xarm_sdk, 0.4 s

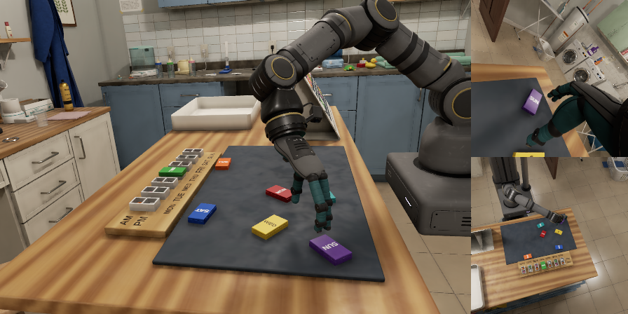R 398 343 67, 1 0 -100, -44 90 0, 76, tips 13 -5 105, 20 83 106, 6 84 106. Base. Camera 417 822 332, 17 -92 -34, -99 -16 -6
arm.set_servo_cartesian([398.3, 342.8, 67.5, -179.8, 0.5, -154.2])
arm.set_gripper_position(800)
arm.move_thumb(12.8, -5.1, 104.5)
arm.move_index(19.8, 83.0, 105.8)
arm.move_middle(5.6, 83.8, 105.6)
base.move(0.0, 0.0, 0.0)

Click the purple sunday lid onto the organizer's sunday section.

arm.set_servo_cartesian([362.7, 368.6, 40.8, -179.8, -0.2, -142.7])
arm.set_gripper_position(801)
arm.move_thumb(13.1, -4.7, 104.5)
arm.move_index(19.9, 83.1, 105.8)
arm.move_middle(5.6, 84.3, 105.6)
base.move(0.0, -0.2, 0.0)
